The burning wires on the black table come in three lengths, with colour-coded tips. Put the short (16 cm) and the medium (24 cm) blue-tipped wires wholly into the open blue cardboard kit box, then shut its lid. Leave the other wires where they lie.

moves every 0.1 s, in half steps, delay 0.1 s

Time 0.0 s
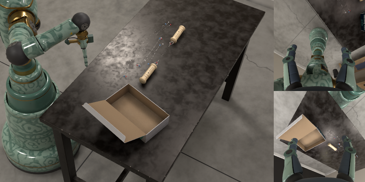C549 R456783540500600500475500597083t500451596i500549597e401757515 L454772636499600500525500403083t500550596i500451597e414742683

R496498501 L496498503
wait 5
L498500500
hold
hold
Rt500501500i500499500 L496498503
R496496503t500508499i500489497
R496494503t500512496i500488496e497486507
Rt500511494i500489493
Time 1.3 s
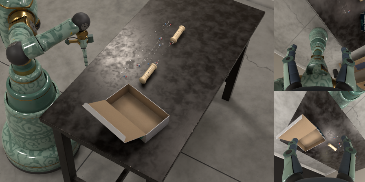C549 R457783540500600500475500597082t500453597i500546597e401757515 L454772636499600500525500403083t500550596i500451597e414742683

R498496500t500510492i500488490
Rt500513491i500489491
Rt500511493i500490494
Rt500508496i500490497
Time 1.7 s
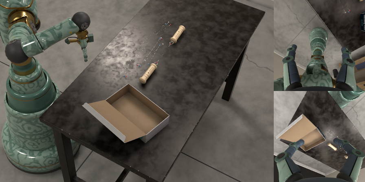C549 R457782540500600500475500597049t500469588i500529587e400755516 L454772636499600500525500403083t500550596i500451597e414742683

Rt500509498i500489499
R494498503t500511500i500490500
R492496503t500515496i500491496
Rt500503500i500495500
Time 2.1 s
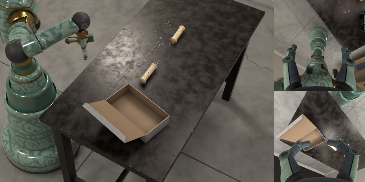C549 R456782540500600500475500597025t500481584i500517585e400755516 L454772636499600500525500403083t500550596i500451597e414742683

hold
Rt500497502
Rt500501501
Rt500503500
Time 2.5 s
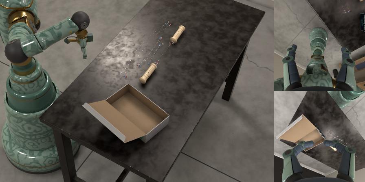C549 R456782540500600500475500597016t500485584i500512585e400755516 L454772636499600500525500403083t500550596i500451597e414742683

Rt500506496i500489494
R502502498504500497500t500503498i500494497
R509510493510502497500t500500501i500501501
R516520488518502495500i500506503
R526528484523502493500
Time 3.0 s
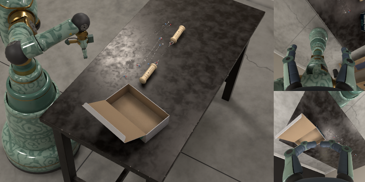C549 R457783540501600503475497597006t500490583i500507582e400757515 L454772636499600500525500403083t500550596i500451597e414742683

R536538483529502490500
R546552485533502489500
R558564494535500491500e537578491
R568574506535498491500e552590499
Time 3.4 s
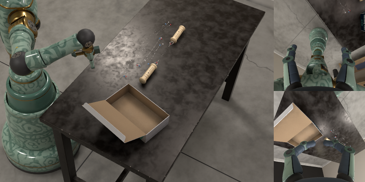C549 R466792536508597525476478595013t500488585i500512584e403768512 L454772636499600500525500403083t500550596i500451597e414742683

R576584523535496489500e562592511
R583588547533492489500e572588524
R589588572527486488500e585580542
R595580600518480487500e594566561
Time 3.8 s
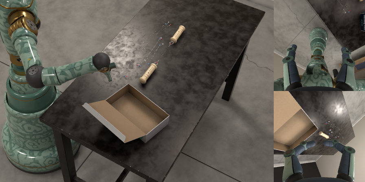C549 R483810541513586549471456585013t500488585i500512585e416787514 L454772636499600500525500403083t500550596i500451597e414742683

R592572620512478486500e598552577
R586556637504474483500e596532589
R578538648495470479500e591512600
R568520652488468475500e584492609
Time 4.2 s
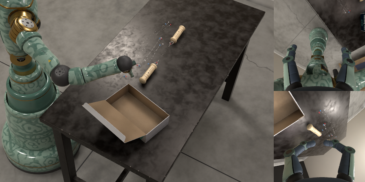C549 R504826566512579560452452573013t500488585i500512585e436798529 L454772636499600500525500403083t500550596i500451597e414742683

R557506645480468473500e573478613
R547496629474470471500e558464611
R537486604468474474500e541458605
R531476576466478475500e530452595
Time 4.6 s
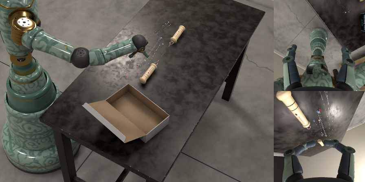C549 R518828597514585551428473564013t500488585i500512585e452794552 L454772636499600500525500403083t500550596i500451597e414742683

R528468553468482474500e520452580
R525462537470486476500e508458570
R520460527475490477500e507464560
R515462520479492481500e501474546
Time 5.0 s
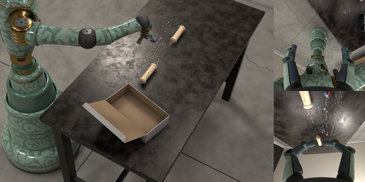C549 R525822609525591532417503556013t500488585i500512585e457784569 L454772636499600500525500403083t500550596i500451597e414742683

R508470513486494486500e501482534
R503482508493496491500e501490524
hold
hold
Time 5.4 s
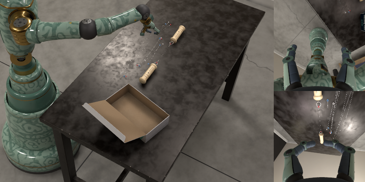C549 R529816613534591523416518550013t500488585i500512585e457778575 L454772636499600500525500403083t500550596i500451597e414742683

hold
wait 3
R494498499
R493498497
hold
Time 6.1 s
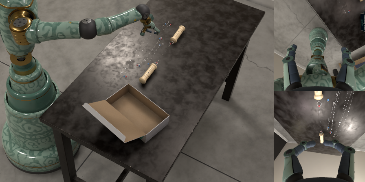C549 R529816612534591523416518551013t500488585i500512585e457779575 L454772636499600500525500403083t500550596i500451597e414742683

R494498499498500500500
R494498501
hold
R494500501 L498502500
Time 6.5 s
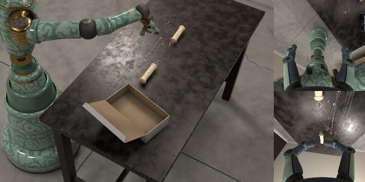C549 R529816612534591522416519551013t500488585i500512585e457778575 L454772636499600500525500403083t500550596i500451597e414742683

R494510501e503524504 L498510500e512526502
R496524499e504544501 L498522500e519546505
R496536499e506558501 L498534502e521558507
R496542501e506562499 L498544500e521562507
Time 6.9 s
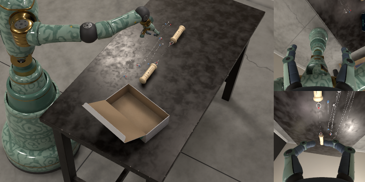C549 R529820612533592522416518550013t500488585i500512585e457783574 L455776636499600500525500403083t500550596i500451597e416747684

R496552501e506566499 L498552500e522568509
R496548499e506560499 L498548500e519562505
R494540501500500500500e506554501 L496540501e515554504
R494534501e506550501 L496536501e514550502
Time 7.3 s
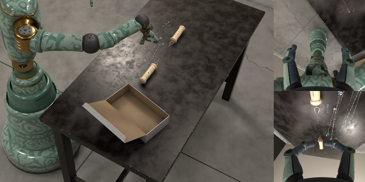C549 R529831612533592522416519551013t500488585i500512585e459797572 L455787636499600500525500403083t500550596i500451597e420760686

R496536499e506550501 L496538501e514552502
R496536499e506548501 L498536500e514550502
R496534501e507546503 L498534500e512546500
R496536501e507548503 L498536500e512548502
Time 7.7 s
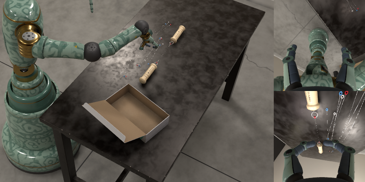C549 R529839612533592522416518551013t500488585i500512585e460808571 L455795636499600500525500403083t500550596i500451597e423771687

R496536501e506548501 L496536501e512548502
R496534501e506548501 L496536501e512550502
R496536501e506550501 L496538501e514552502
R496536501e506550501 L498536500e514550502
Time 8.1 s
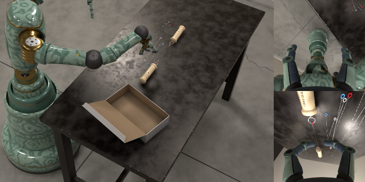C549 R529848612533592522416518551013t500488585i500512585e461818570 L455804636500600500525500403083t500550596i500451597e425781687

R496536501e507550503 L498536500e514550500
R496534499e507550503 L496534501e514550500
R496530499e507550503 L496532501e516550500
R496522501e508546503 L496526501e514546498
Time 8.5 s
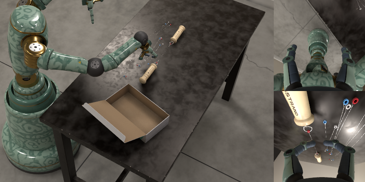C549 R529856612533592522416518551013t500488585i500512585e462829568 L455812636500600500525500403083t500550596i500451597e428791688

R496512501e507534505 L494516499e512536496
R496500501e503516506 Le510520497
L496498501
hold
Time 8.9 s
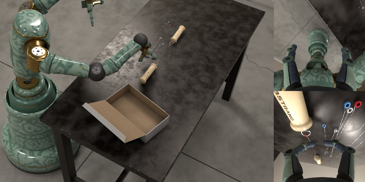C549 R529858612534591522416518551013t500488585i500512585e463836568 L454814636500600500525500403083t500550596i500451597e430798687

hold
hold
hold
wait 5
R502510512501496510500t500502499i500498499
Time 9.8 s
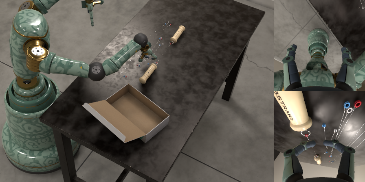C549 R529858612533592522416518551013t500488585i500512585e463836568 L454815636499600500525500403083t500550596i500451597e430798687

R503522522503492522500t500505497i500494497
R503526524501490522500t500502499i500497499
R501524518500492516500t500504498i500494497
R497522510501496510500t500498502i500502502
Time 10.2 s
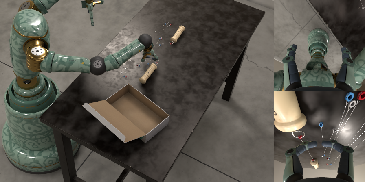C549 R530862616521595525412507546006t500491583i500508583e464834577 L454815636499600500525500403083t500550596i500451597e430798687

R497518507501498506500
R496514503
R494508501500500502500
R494504499
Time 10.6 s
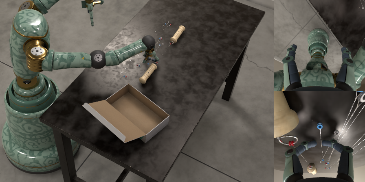C549 R530867618515595526410502545009t500490584i500509584e464832584 L454815636500600500525500403083t500550596i500451597e430798687

hold
R494502499
Ri500501501
Rt500505501i500496501
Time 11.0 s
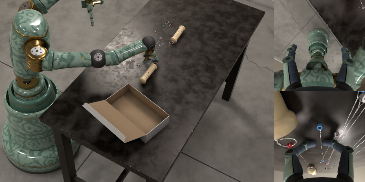C549 R530867618515595526410501545009t500490584i500509584e464832585 L454815636500600500525500403083t500550596i500451597e430798687

hold
Ri500496501
Rt500503500i500495500
Rt500503500
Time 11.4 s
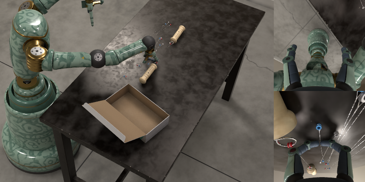C549 R530867618514595526410501545000t500495584i500506584e464832585 L454815636500600500525500403083t500550596i500451597e430798687

Rt500503500i500496500
Rt500500499i500498499
Rt500503497i500494496
Rt500505496i500490493
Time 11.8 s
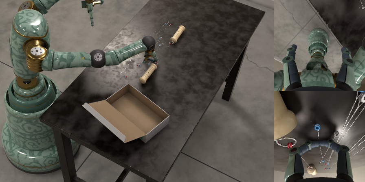C549 R530867618514595526410501544000t500496584i500504584e464832585 L454815636499600500525500403083t500550596i500451597e430798687

Rt500506496i500489493
hold
R496494499
R495486497
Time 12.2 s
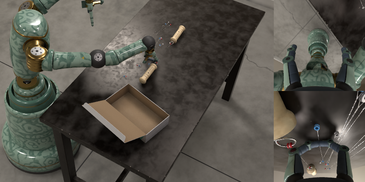C549 R530867618514595526410501545000t500496583i500504584e464832585 L454815636499600500525500403083t500550596i500451597e430798687

R493478497i500491494
R491472493t500504498i500494497
R490464489498500498500t500503498i500496498
R490454485496500499500
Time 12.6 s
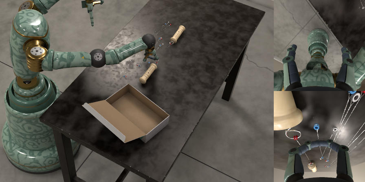C549 R530862617515596526411502545000t500496584i500503584e464831584 L454815636499600500525500403083t500550596i500451597e430798687

R491446479496500499500i500495497
R491444477496500499500
R490462487
hold
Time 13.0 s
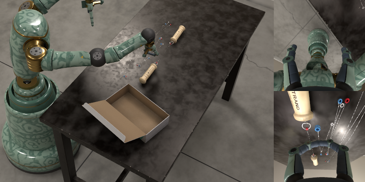C549 R529852613516596523411504545000t500496584i500503584e465826581 L454815636500600500525500403083t500550596i500451597e430798687

hold
hold
hold
Re500486502
Re500478498
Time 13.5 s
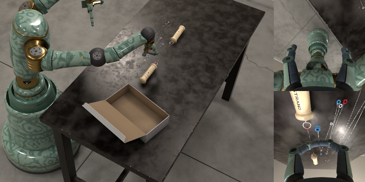C549 R529851613516596523411504545000t500496584i500503584e465825580 L454815636499600500525500403083t500550596i500451597e430798687

Re497476496
hold
Re499480504
hold
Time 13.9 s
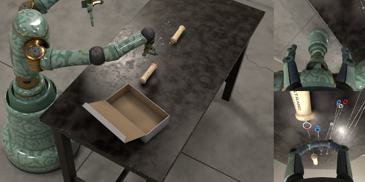C549 R529851613516596523411504545000t500496584i500503584e464821578 L454815636499600500525500403083t500550596i500451597e430798687

Re497478507
hold
Re497482510
Re498480514
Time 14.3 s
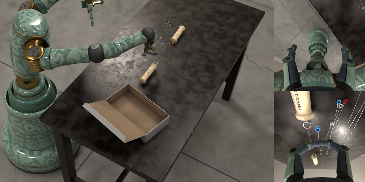C549 R529851613516596523411504545000t500496584i500503584e464816578 L454815636500600500525500403083t500550596i500451597e430798687

Re496482517 Le502504500
hold
Re499492518
R494498499
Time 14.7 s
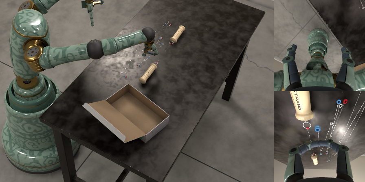C549 R529851613516596523411504545000t500496584i500503584e463812579 L454815636499600500525500403083t500550596i500451597e430798687

hold
hold
hold
R484478472502516498500
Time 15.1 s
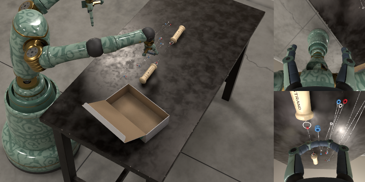C549 R529851613516596523411504544000t500496584i500503584e462810580 L454815636499600500525500403083t500550596i500451597e430798687

R470456448504530497500
R461448437505534495500e476458406
R462452435503534495500e473480409
R464452432503536495500e470486419
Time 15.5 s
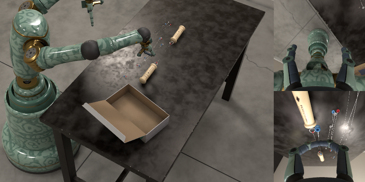C549 R524844604521595522420504560000t500496584i500503584e458802565 L454815636500600500525500403083t500550596i500451597e430798687

R464456432504536497500e468490430
R464460430504536497500e466496434
R464462430502536498500
R463468428502536500500e468504446
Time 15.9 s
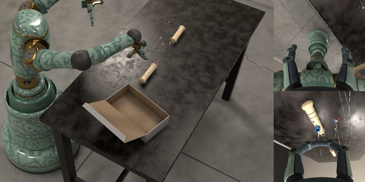C549 R517835588529594517439504579000t500496584i500503584e450799548 L454815636499600500525500403083t500550596i500451597e430798687

R465472428502536500500e469510450
R467476428502536500500e471512456
R467480428500536502500e474518459
R469486426501536504500
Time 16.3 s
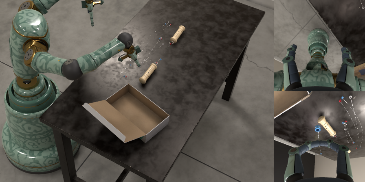C549 R510829572534594510463503593000t500496584i500503584e442800536 L454815636499600500525500403083t500550596i500451597e430798687

R471494427501536504500
R476500429501536506500e482528472
R480508430499534506500e487528478
R484518432499534508500e488518484
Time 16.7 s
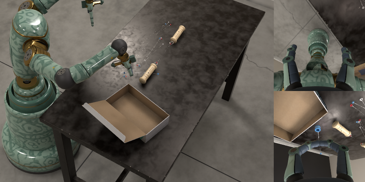C549 R504827556532595502489502599000t500496584i500503584e436806528 L454815636499600500525500403083t500550596i500451597e430798687

R487526435499534510500
R493538440502534514500
R502550445502532516500
R514564454501530518500
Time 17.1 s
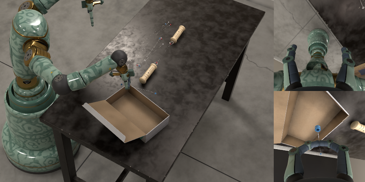C549 R502834541524597495515501599000t500496584i500503584e434810524 L454815636500600500525500403083t500550596i500451597e430798687

R521578463501528520500
R526584472503526520500
R530582482505520518500
R527570490502514514500
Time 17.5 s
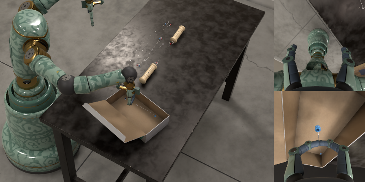C549 R506850532508599493535504594000t500496584i500503584e440813528 L454815636499600500525500403083t500550596i500451597e430798687

R524556497502510512500
R518542501503506510500
R512530502503504506500
R504514501
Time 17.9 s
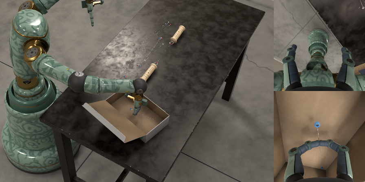C549 R512864531497600495542505590000t500496584i500503584e449818536 L454815636499600500525500403083t500550596i500451597e430798687

R498502502
hold
hold
hold
hold
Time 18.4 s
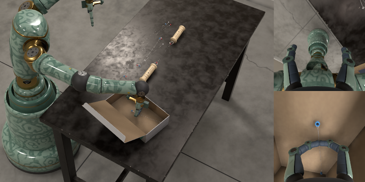C549 R513866531497600496543505590000t500496584i500503584e451819538 L454815636499600500525500403083t500550596i500451597e430798687

hold
R496496503
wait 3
Rt500501499i500498499
Rt500499500i500501500
Rt500492501i500508501
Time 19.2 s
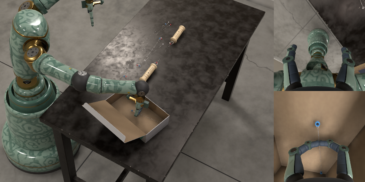C549 R513866531497600496543505590000t500496584i500503584e451819538 L454815636499600500525500403083t500550596i500451597e430798687

Ri500508500
Rt500494500
hold
hold
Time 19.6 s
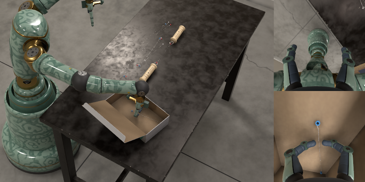C549 R513866531497600496543505590011t500488585i500510585e451819538 L454815636499600500525500403083t500550596i500451597e430798687

hold
R493490507500494500500e501490504 Le502500498
R482476515502482500500
R475466522502472500500
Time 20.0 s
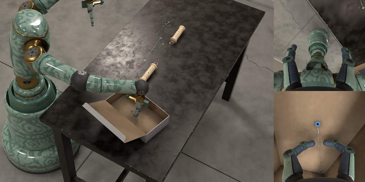C549 R513864532497600496540505592013t500487584i500512585e451818538 L454815636499600500525500403083t500550596i500451597e430798687

R473464526502466500500
R478464529504464499500
R480464531504464497500
R481466535502464498500
